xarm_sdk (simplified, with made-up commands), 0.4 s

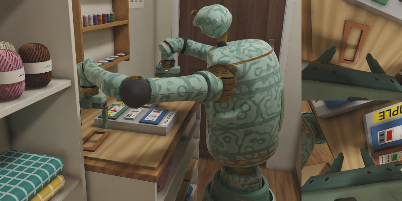R 374 -117 107, -1 0 -100, 100 2 -1, 53. L 556 313 80, 0 0 -100, -100 -8 0, 94. Base. Camera 4 1291 532, 29 -90 -31, -95 -31 0
right.set_servo_cartesian([374.2, -117.0, 106.8, -179.4, -0.2, 90.9])
right.set_gripper_position(406)
left.set_servo_cartesian([555.6, 312.7, 79.9, 179.8, 0.2, -85.4])
left.set_gripper_position(727)
base.move(0.0, 0.0, 0.0)

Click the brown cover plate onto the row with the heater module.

right.set_servo_cartesian([374.3, -117.1, 106.8, -179.4, -0.2, 90.9])
left.set_servo_cartesian([554.5, 313.3, 41.5, 179.8, 0.2, -85.4])
